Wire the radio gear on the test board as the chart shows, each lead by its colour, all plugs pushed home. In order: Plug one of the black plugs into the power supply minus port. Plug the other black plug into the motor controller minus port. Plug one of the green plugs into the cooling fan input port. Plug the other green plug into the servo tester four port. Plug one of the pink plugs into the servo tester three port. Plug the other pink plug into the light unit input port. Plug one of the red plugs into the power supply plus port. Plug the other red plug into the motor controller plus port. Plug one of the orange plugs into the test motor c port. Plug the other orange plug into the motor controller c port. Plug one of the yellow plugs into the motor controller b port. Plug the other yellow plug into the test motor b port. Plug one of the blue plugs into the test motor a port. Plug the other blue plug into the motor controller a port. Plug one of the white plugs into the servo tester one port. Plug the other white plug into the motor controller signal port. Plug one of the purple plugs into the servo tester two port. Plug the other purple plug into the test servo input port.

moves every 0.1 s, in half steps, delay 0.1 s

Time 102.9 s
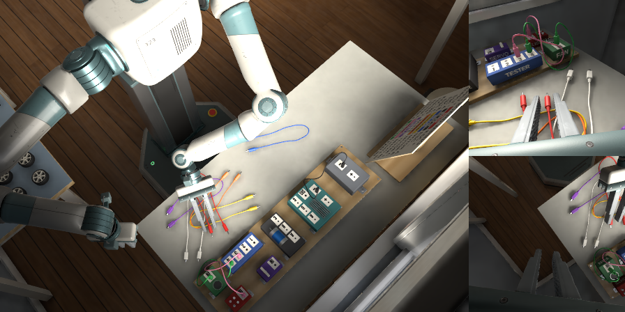C567 R394848325501600500600499496022e313766347 L451894347527557422405500467026e505820427

L501498502
hold
hold
L501498502500500500474
hold
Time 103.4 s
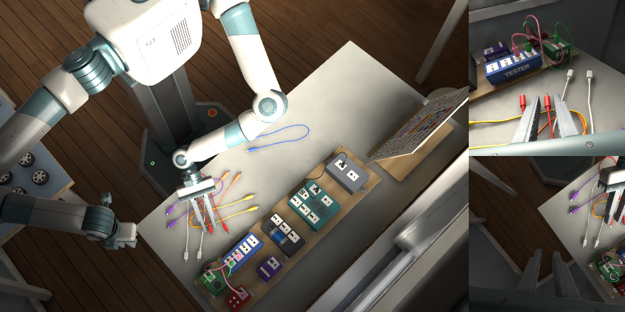C567 R394848325501600500600499496022e313766347 L451894346526557422405500468025e506821427

hold
hold
hold
hold
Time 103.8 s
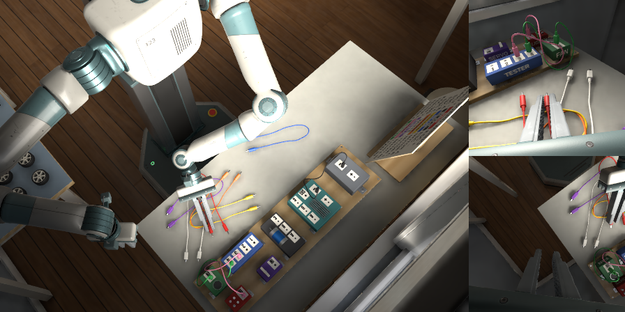C567 R394848325501600500600499496022e313766347 L451894346526557422405500468011e506821427

L501474504e506502504
L503446503500498500500e515500508
L509406503507492502500e522476497
L520376502512484504500
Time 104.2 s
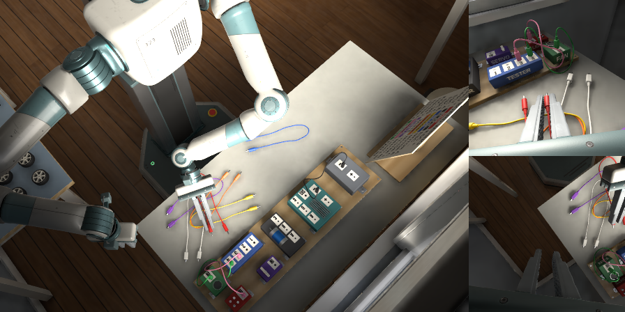C567 R394848325501600500600499496022e313766347 L451889346527558423406500467011e507821428

L530356501520476508500
L539352502525468513500e516414465
L547352503528464514500e513402464
L554352503529462516500
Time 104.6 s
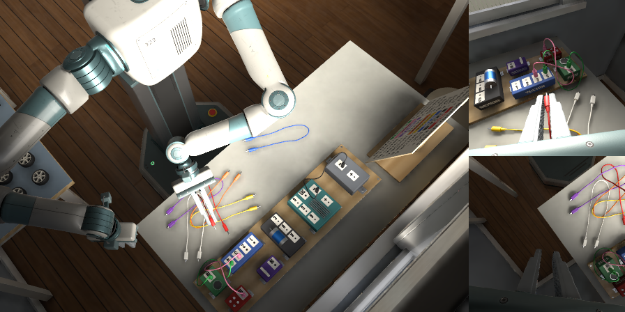C567 R394849325501600500600499496022e313766347 L457866346533568434411499454011e511810424

L554352505529462518500
L554352505528462520500e514382474
L548350505526464521500e511338471
L541346503524464521500e511302477
